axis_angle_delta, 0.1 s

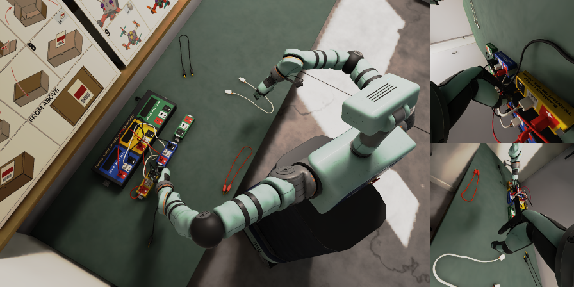R 426 40 143, 9 0 -100, 0 100 0, 10, tips 12 23 105, 13 56 106, 6 36 62. L 387 558 65, 68 45 -58, -50 86 7, 1, tips 14 -29 104, 15 -48 106, 6 -37 53. Base. Camera -11 638 1333, 28 -26 -93, -53 -85 8

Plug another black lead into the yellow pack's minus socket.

right position: 0.0 0.0 0.0; gripper: 1.1; thumb: -0.1 0.0 0.1; index: 0.0 0.0 0.0; middle: 0.0 0.0 0.0
left position: 0.0 0.0 0.8; rotation: 0.33 -0.90 -0.28 0.1; gripper: 0.0; thumb: 0.2 -0.7 -0.2; index: 0.0 0.9 -0.3; middle: 0.0 0.0 0.1
base: 0.0 0.0 0.0
